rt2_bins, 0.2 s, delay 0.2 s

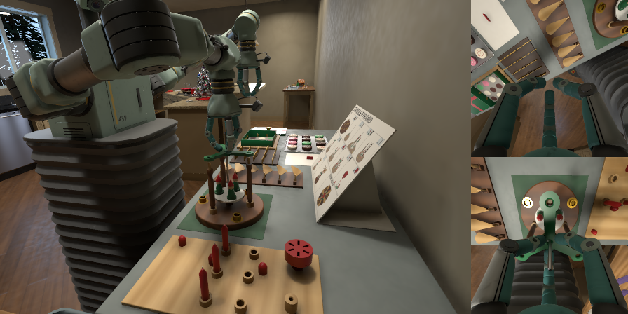R 422 -34 201, 0 0 -100, -50 -87 0, 20, tips 0 -15 145, 17 8 145, -17 9 145. L 423 297 322, 0 0 -100, -1 -100 0, 14, tips 0 15 147, 13 -8 147, -13 -8 147. Base. Camera 614 -660 401, -24 91 -33, 97 24 -4

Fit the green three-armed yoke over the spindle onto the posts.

0 128 128 128 128 128 128 246 128 128 128 128 128 128 128 128 128 128 128 128 128 128 128 229 128 128 128 128 128 128 128 128 128 128 128 128
